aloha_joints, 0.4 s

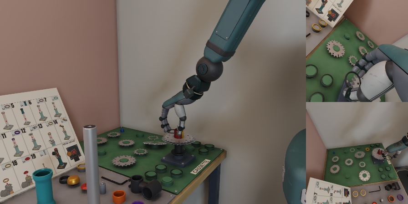R joints 7 14 136 -8 0, 504 -40 147, 2 0 -100, 99 -13 2, 35, tips 15 21 124, 21 72 125, 4 72 125. Torso joints 646. Base. Camera 91 632 405, 58 -79 -20, -81 -59 -1
[0.124, 0.249, 2.374, -0.146, 0.005, 0.37, 0.015, 0.021, 0.124, 0.021, 0.072, 0.125, 0.004, 0.072, 0.125, 0.646, 0.000, 0.000, 0.000]

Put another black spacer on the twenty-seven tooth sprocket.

[0.245, 0.259, 2.274, -0.062, 0.004, 0.21, 0.015, 0.027, 0.123, 0.020, 0.068, 0.125, 0.004, 0.071, 0.125, 0.646, 0.000, 0.000, 0.000]
